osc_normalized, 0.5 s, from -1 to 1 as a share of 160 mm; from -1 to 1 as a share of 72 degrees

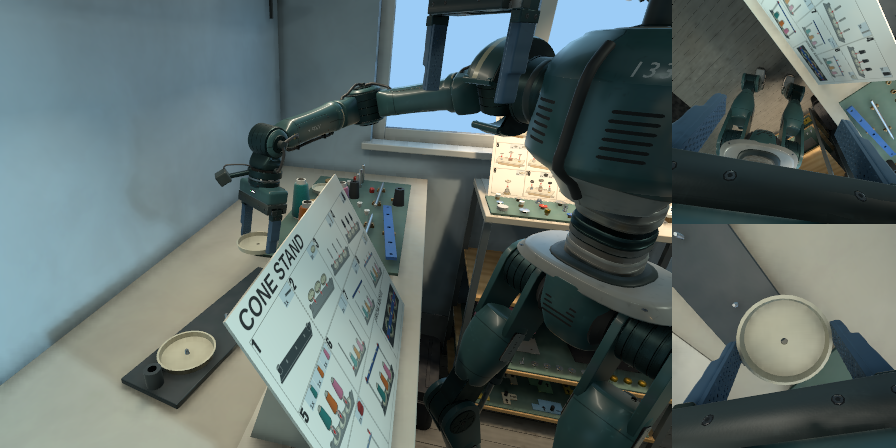R 514 -376 915, 16 4 -99, 29 -96 1, 88. L 352 -9 1257, 0 0 -100, 0 -100 0, 110. Base. Camera 689 350 1295, -40 -81 -42, -90 43 3

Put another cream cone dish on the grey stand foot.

[0.020, 0.065, -0.029, 0.004, 0.002, 0.010, -0.50, 0.000, 0.000, 0.000, 0.000, 0.000, 0.000, -1.00, 0.000, 0.000, 0.000]
